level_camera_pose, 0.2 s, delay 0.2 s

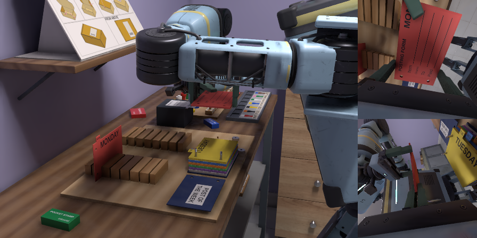R 97 308 1206, 39 -1 -92, 0 100 -1, 4. L 92 302 1090, 0 100 0, 95 0 -30, 105. Base. Camera 1357, 0 31 95, 100 0 0
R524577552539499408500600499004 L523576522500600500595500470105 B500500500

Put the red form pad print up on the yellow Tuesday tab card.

R524577552539499408500600499022 L523575522500600500595499470094
